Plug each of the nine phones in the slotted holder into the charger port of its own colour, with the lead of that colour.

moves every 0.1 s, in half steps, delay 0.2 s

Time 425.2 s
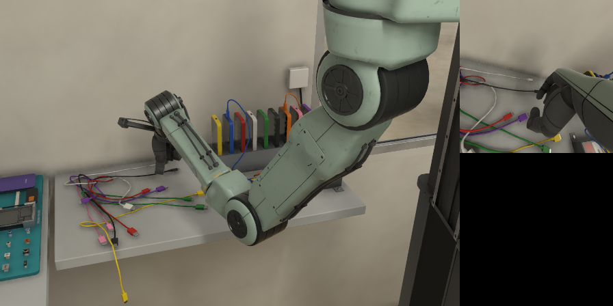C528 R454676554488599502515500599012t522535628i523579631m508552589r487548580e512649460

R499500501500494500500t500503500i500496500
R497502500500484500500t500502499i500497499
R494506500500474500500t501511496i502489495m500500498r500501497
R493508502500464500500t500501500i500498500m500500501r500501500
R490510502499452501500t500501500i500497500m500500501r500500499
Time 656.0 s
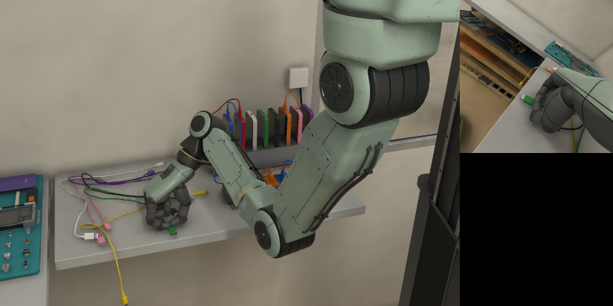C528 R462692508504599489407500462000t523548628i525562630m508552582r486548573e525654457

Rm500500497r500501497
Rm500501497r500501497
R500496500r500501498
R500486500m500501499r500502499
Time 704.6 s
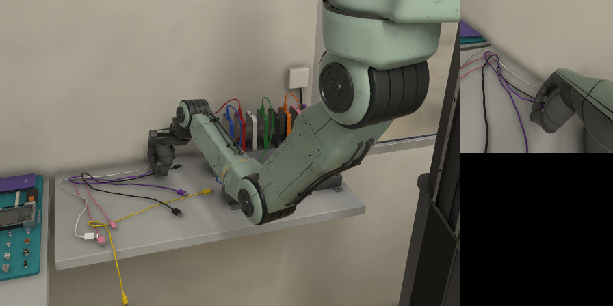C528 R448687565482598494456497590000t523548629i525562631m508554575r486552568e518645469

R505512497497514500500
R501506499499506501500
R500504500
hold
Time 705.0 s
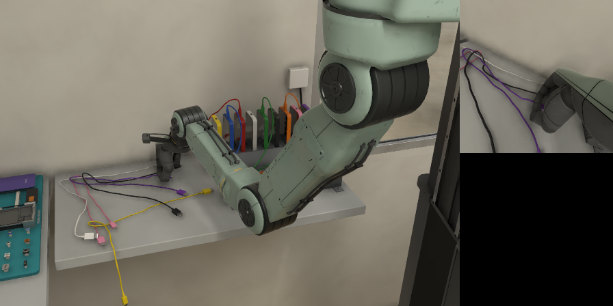C528 R451690564480598495476500597000t523548629i525562631m508554575r486552568e518647466

hold
hold
Rt504522485i505480484m500500502r500499502
Rt501506494i501496494m500499504r500498506
R500498500t500493500i499510500m500498511r500496509
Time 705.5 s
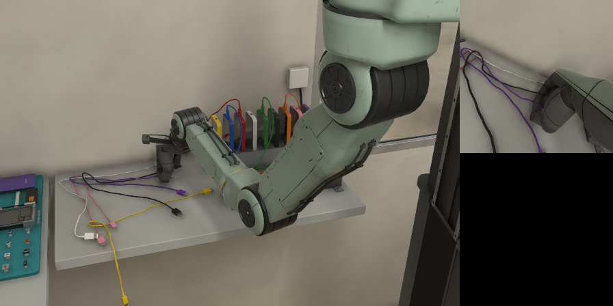C528 R450691564480598495476500597000t523548629i525562631m508554575r486552568e518647466

R500496500t500490500i499513500m500499507r500497508
R501492501t500489501i498513501r500499506
R504484504503500500500t500494501i499506501m500500503
R509474514506498500500i500501500m500500505
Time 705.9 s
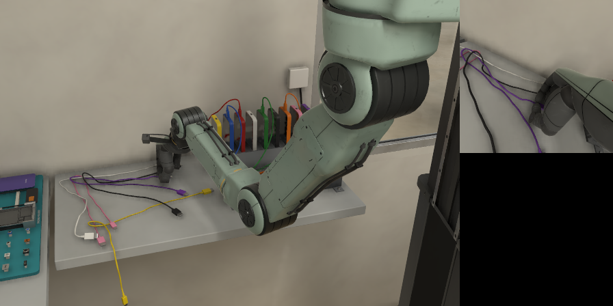C528 R450690564480598495476500597001t523542628i524572630m508553585r487548577e518647466

R522464530508496500500t500501500i500498500r500500501
R534458546513492498500
R542464558517490496500
R543478560518490498500
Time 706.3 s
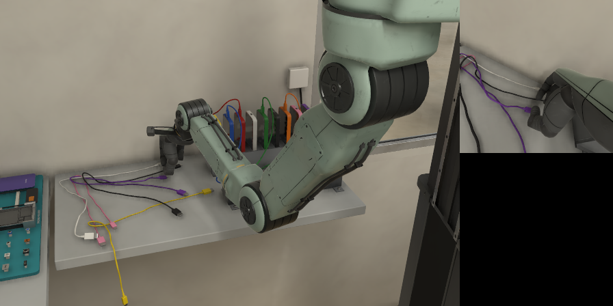C528 R454684569480598500474495596006t522538629i524575630m508553589r487548579e519647467

R537494549515494498500
R526504534510496498500
R511510518506498500500
R505512507503500500500
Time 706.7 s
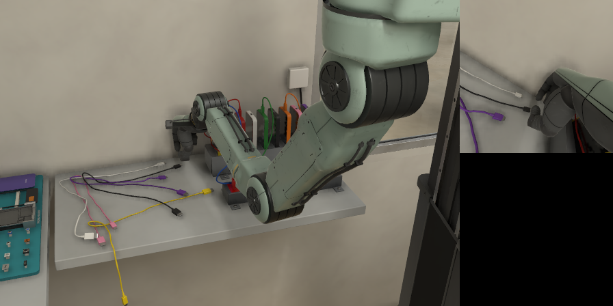C528 R463680581482598510468484593006t522538628i524574630m508553589r487548580e522645472

R503508500
hold
hold
hold
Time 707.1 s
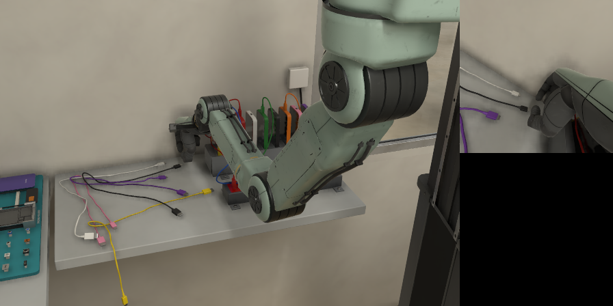C528 R464682583483598512467483593006t522538628i524574630m508553589r487548580e523645472

R488504495501494501500
R478510489501488501500
R471518482503482500500
R466524481503480500500
R475530486501486501500
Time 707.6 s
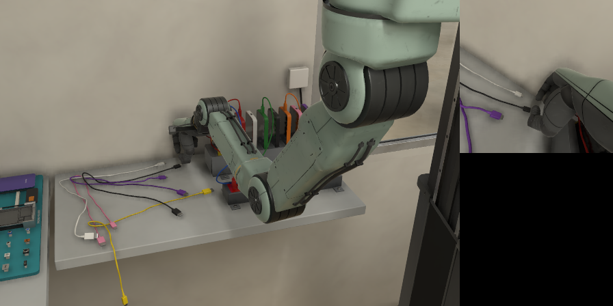C528 R462683582482598512463482591006t522538628i524574630m508553589r487548580e523645472

R488532492
R497524497500498500500
R500516500
R501510499
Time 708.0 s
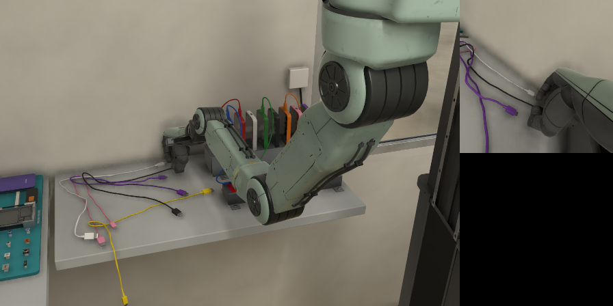C528 R456690579480597511454481587006t522538628i524574630m508553589r487548580e522646471

hold
R501508499
Rt499499501
hold
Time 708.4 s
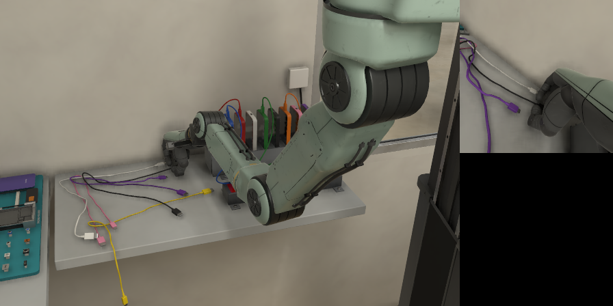C528 R456691579481597511453481586005t523540628i524574630m508553589r487548580e522645471

Rt499498501
Rt499499501i500499500
Rt500503501i501495500
R501508499
Rt500503501i501495500
Rt500503501i500495501
Ri500495500
Rt499503500i500495500
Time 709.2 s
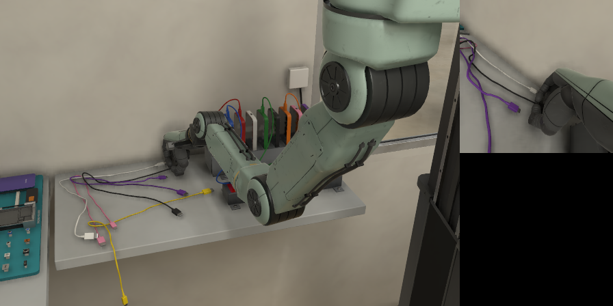C528 R456691579481597511453481586000t523542628i525569630m508553589r487548580e522646471

Rt500503500i501495499
Rt500503500i501495499
Rt500503501i501495499
Rt500503501
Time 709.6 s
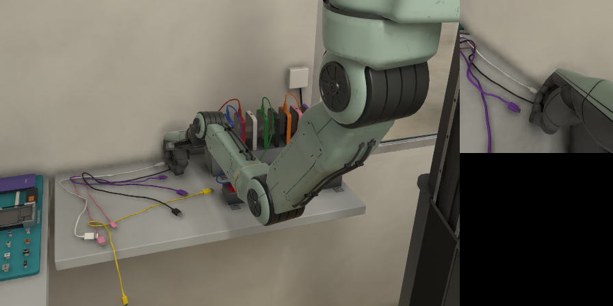C528 R456691579481597511453481586000t522546628i525564631m508553589r487548580e522646471

Rt500504500i500500499
Rt501510494i502489493m500500499r500500498
Rt503521486i505479484m500500496r500500496
Rt505528479i507471476
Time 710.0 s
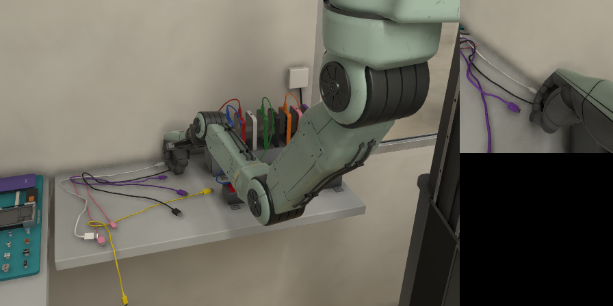C528 R457691579480597511453481586000t523547629i525563632m508553589r487548580e522646471

Rm500500496r500500496
Rm500500496r500500497
R499498499t505529479m500500496r500500497
R499490499m500500496r500501497
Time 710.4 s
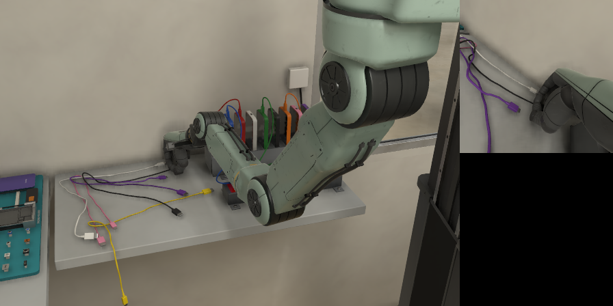C528 R456691579480597511453481586000t523548628i525562631m508553585r487548575e522646471

R500476500t505528480i507473477m500500496r500501497
R500468500t504524483i506476480r500501497
R501478499t503521486i505479483m500500497r500501497
Rt502517489i504482487m500500497r500501497
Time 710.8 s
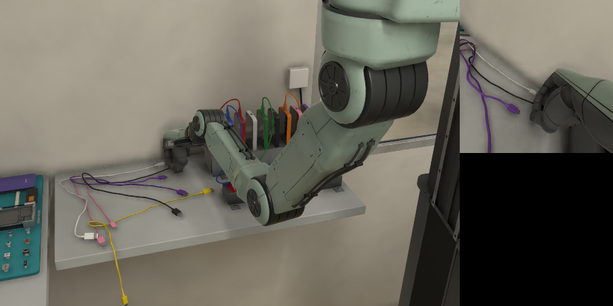C528 R456689579481597511453481586000t523548629i525562632m508553580r487549572e522646471

Rt502515490i504483488m500500497r500501497
Rt502516490m500501497r500501498
Ri504482487r500502499
Rt502517489m500501500
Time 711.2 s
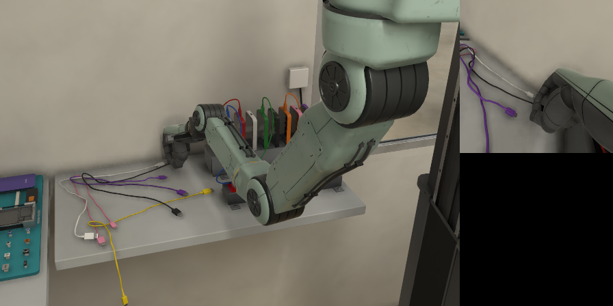C528 R456686578481597511453481586000t523548629i525562632m508553576r487550568e522646471

R500498500t503518489i505481486
R497492500t503519488
R494484498500502500500i505480485
R488474495500504500500t503520487
R484462494500506500500i505479484
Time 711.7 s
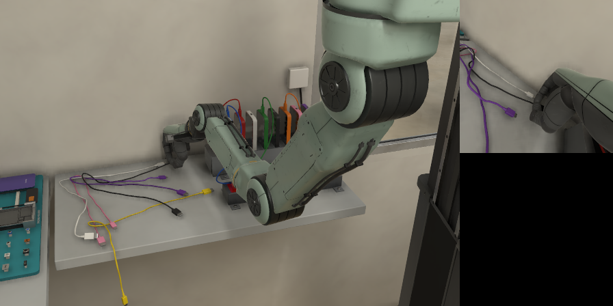C528 R456686579481597511453481586000t523548629i525562632m508554575r487552567e522645471

R480446493499508499500t503521486
R474434490499508499500i505478483
R468424488499508499500t504523484i506477481
R465418485499508499500t504526482i506475479
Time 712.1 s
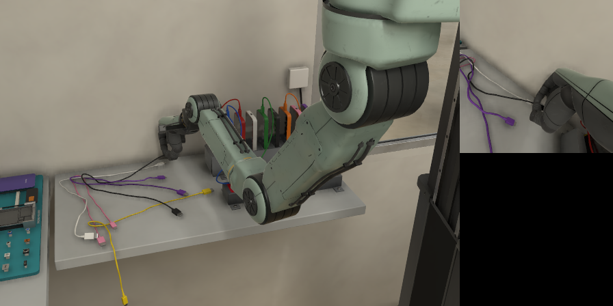C528 R453677577481598512457481588000t523548629i525562632m508554576r487552567e519645471

R464414484500508497500t505528479i507473476
R463414481500508494500t505529478i507472475
R465414477500510494500
R467416474498512493500
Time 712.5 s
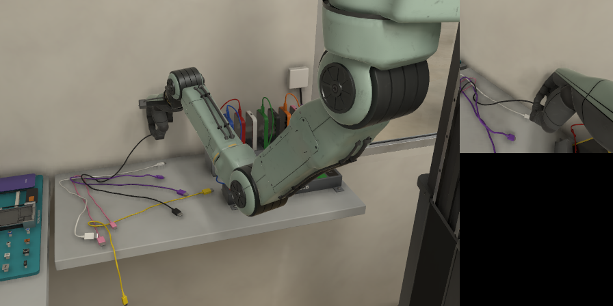C528 R446660574483598512463482591000t523548629i525562632m508554576r487552567e513640473

R473424473500514492500
R479432473501514490500
R483446474500514492500
R487456478498512493500
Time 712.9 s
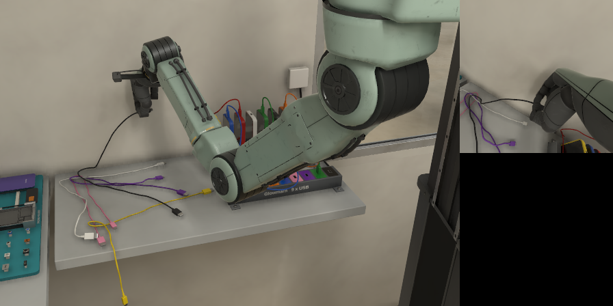C528 R439641569489598514471484594000t523549629i525562632m508554576r487552567e503634475

R492470485498508493500
R497482492498506496500
R498492496
hold
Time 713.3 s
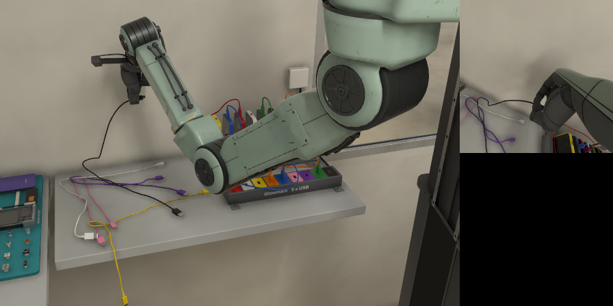C528 R436631564496599514479485597000t523549629i525562632m508554576r487552567e496628475

hold
hold
hold
hold
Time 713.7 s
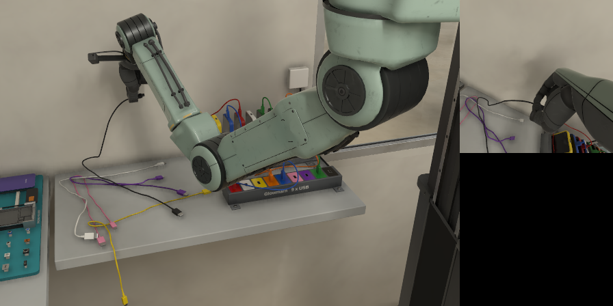C528 R436630563497599513480486597000t523549629i525562632m508554576r487552567e495628475

hold
hold
hold
hold
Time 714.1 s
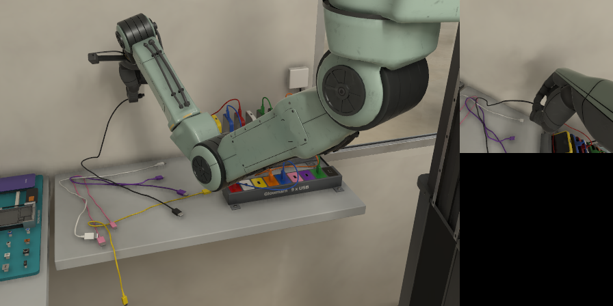C528 R436630563497599513480486597000t523549629i525562632m508554576r487552567e495628475

R502504489500506500500
R506510478497514500500
R510518461494524500500
R514526445492534500500
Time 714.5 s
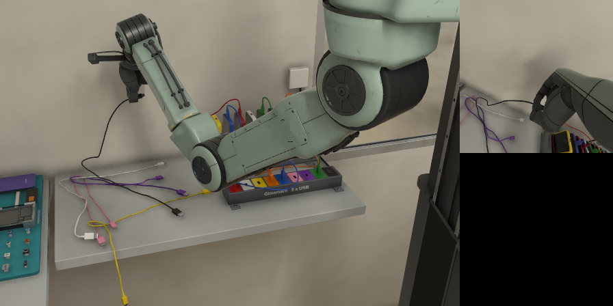C528 R436630563497599513481486597000t523549629i525562632m508554576r487552567e495628475

R514536430490542502500t505527481i507473478
R518546417490550505500t505529478i507471475
R519552412492552509500
R518556414494548513500i507471474
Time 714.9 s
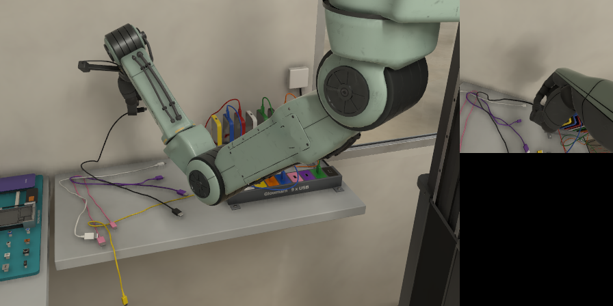C528 R439636551498600508506492599000t523549629i525562632m508554576r487552567e493632468

R515562417498544517500
R514566421504540520500
R511568427507536522500
R509568430506536524500i507471474
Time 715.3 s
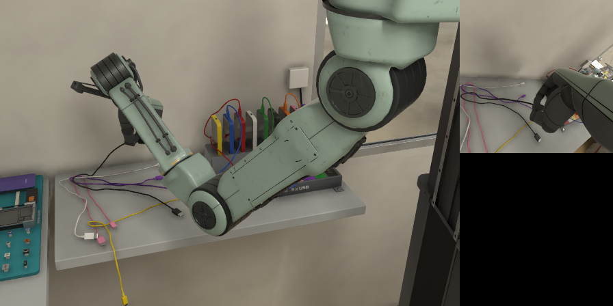C528 R443649532489599508542498591000t523549629i525562632m508554576r487552567e496642455

R505570440503536524500
R504570453500536521500
R502570464496536520500t505528479i507472476
R498568472493536520500t504525482i506475479m500500499
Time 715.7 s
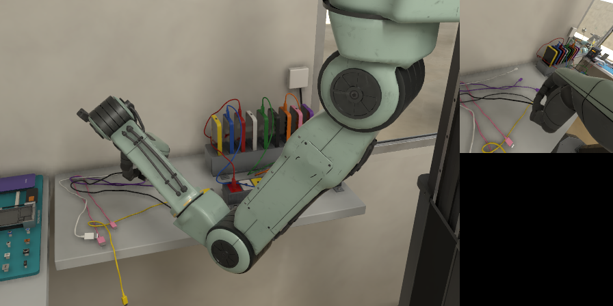C528 R444663517475595518566504575000t523549629i525562632m508554576r487552567e505652442

R496564480491534519500t503521486i505478483
R498560487491532516500t504523484i506477481
R497552495489528512500t504526481i506474478
R496542499489522509500t505529479i507472476m500500501
